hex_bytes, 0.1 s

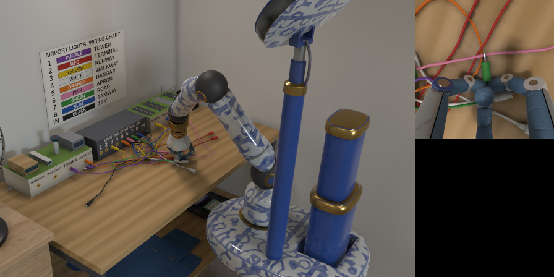R -75 961 1645, 0 95 31, 74 20 -64, 9, tips 0 -4 131, 10 9 131, 17 -10 95. Base. Camera 960, 2 46 89, 100 -4 0

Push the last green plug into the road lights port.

8377E77C28067FB7E5FFF800800800800800800800800800800800800
